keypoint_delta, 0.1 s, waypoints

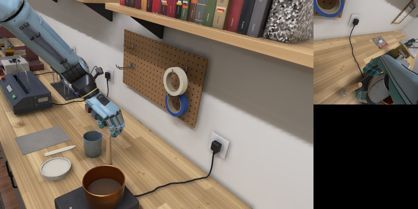R -125 479 722, 3 100 8, 94 0 -35, 50, tips 15 14 124, 21 79 125, 4 79 125, -12 80 122, -27 82 109. Camera 712, 4 46 89, 100 -9 0

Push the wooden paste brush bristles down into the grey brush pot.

R500506500494500501503500497i500500500m500499500r500500500l500501500
